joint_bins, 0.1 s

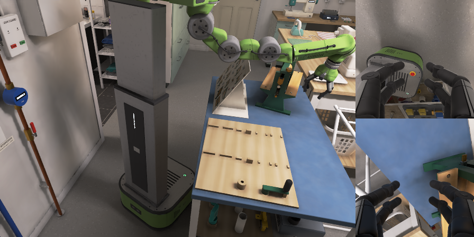R joints 62 54 28 23 133 144 -22, 397 -691 1023, 10 18 -98, 6 98 19, 55, tips 18 -35 146, 18 36 147, -18 36 146, -18 -35 147. L joints 74 -2 -8 72 154 87 -88, 135 387 553, -6 -20 -98, 98 19 -10, 40, tips 18 28 147, 18 -27 147, -18 -27 147, -18 27 147. Torso joints 729. Base. Camera -877 -785 1574, 67 48 -56, 60 -80 3

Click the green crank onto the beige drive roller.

136 128 122 136 134 121 138 95 128 129 128 128 127 128 128 127 128 128 128 128 128 128 128 128 128 128 128 81 128 128 128 128 128 128 128 128 128 128 128 128 128 128 128 128
